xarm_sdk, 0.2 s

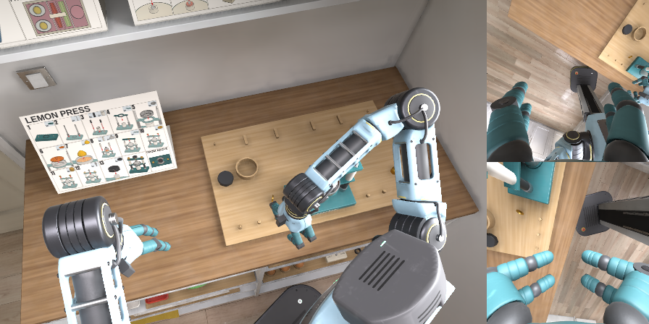R 299 -85 1090, -2 5 -100, -97 24 3, 33, tips 18 -25 110, 19 24 110, -19 25 109, -19 -25 110. L 412 262 1386, 0 0 -100, 0 -100 0, 112, tips 19 66 131, 19 -66 131, -19 -66 131, -19 66 131. Base. Camera 173 210 2047, 33 -32 -89, -69 -72 0
right.set_servo_cartesian([298.7, -85.4, 1090.1, 178.4, 2.3, -104.0])
right.set_gripper_position(249)
right.move_thumb(18.4, -24.6, 109.8)
right.move_index(18.6, 24.3, 110.0)
right.move_middle(-18.6, 25.2, 109.5)
right.move_ring(-18.6, -25.4, 109.7)
left.set_servo_cartesian([411.8, 261.5, 1385.8, -180.0, 0.1, 0.0])
left.set_gripper_position(850)
left.move_thumb(18.6, 66.1, 131.1)
left.move_index(18.6, -66.1, 131.0)
left.move_middle(-18.6, -66.1, 131.0)
left.move_ring(-18.6, 66.1, 131.0)
base.move(0.0, 0.0, 0.0)

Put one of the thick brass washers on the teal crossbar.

right.set_servo_cartesian([259.0, -17.2, 1055.7, 175.7, 3.0, -92.2])
right.move_thumb(18.4, -24.7, 109.7)
right.move_index(18.6, 24.4, 109.9)
right.move_middle(-18.6, 24.2, 109.5)
right.move_ring(-18.6, -24.4, 109.7)
left.set_servo_cartesian([411.9, 261.6, 1385.8, -180.0, 0.1, 0.0])
